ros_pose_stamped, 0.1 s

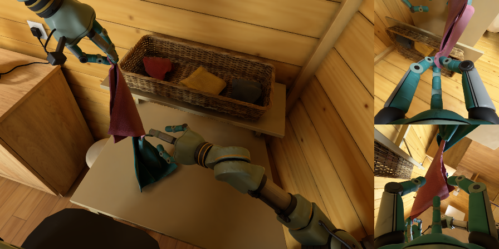R 454 -34 347, 34 85 -41, -93 36 -3, 50, tips 0 -33 146, 29 16 147, -28 16 147. L 499 105 553, 38 -38 -85, -53 66 -53, 0, tips 0 13 146, 6 -1 149, -3 -2 148. Base. Camera 118 -174 874, 60 13 -79, 29 -95 7
right_pose: {position: {x: 0.4542, y: -0.0336, z: 0.3471}, orientation: {x: -0.481, y: 0.688, z: 0.296, w: 0.455}}
right_gripper: {position: 0.0497}
right_thumb: {thumb_x: 0.0000, thumb_y: -0.0328, thumb_z: 0.1464}
right_index: {index_x: 0.0287, index_y: 0.0162, index_z: 0.1465}
right_middle: {middle_x: -0.0283, middle_y: 0.0164, middle_z: 0.1469}
left_pose: {position: {x: 0.4988, y: 0.1051, z: 0.5528}, orientation: {x: -0.327, y: 0.903, z: -0.251, w: 0.119}}
left_gripper: {position: 0.0000}
left_thumb: {thumb_x: 0.0000, thumb_y: 0.0133, thumb_z: 0.1465}
left_index: {index_x: 0.0059, index_y: -0.0010, index_z: 0.1488}
left_middle: {middle_x: -0.0034, middle_y: -0.0019, middle_z: 0.1483}
base: {forward: 0.0000, left: 0.0000, turn_left: 0.000}

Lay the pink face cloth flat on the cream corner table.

right_pose: {position: {x: 0.4533, y: -0.0340, z: 0.3608}, orientation: {x: -0.482, y: 0.688, z: 0.296, w: 0.454}}
right_gripper: {position: 0.0498}
right_thumb: {thumb_x: 0.0000, thumb_y: -0.0326, thumb_z: 0.1464}
right_index: {index_x: 0.0290, index_y: 0.0162, index_z: 0.1471}
right_middle: {middle_x: -0.0286, middle_y: 0.0166, middle_z: 0.1469}
left_pose: {position: {x: 0.4978, y: 0.1032, z: 0.5687}, orientation: {x: -0.340, y: 0.895, z: -0.263, w: 0.120}}
left_gripper: {position: 0.0563}
left_thumb: {thumb_x: 0.0000, thumb_y: -0.0205, thumb_z: 0.1216}
left_index: {index_x: -0.0380, index_y: 0.0219, index_z: 0.0989}
left_middle: {middle_x: 0.0383, middle_y: 0.0220, middle_z: 0.0995}
base: {forward: 0.0002, left: 0.0000, turn_left: 0.000}
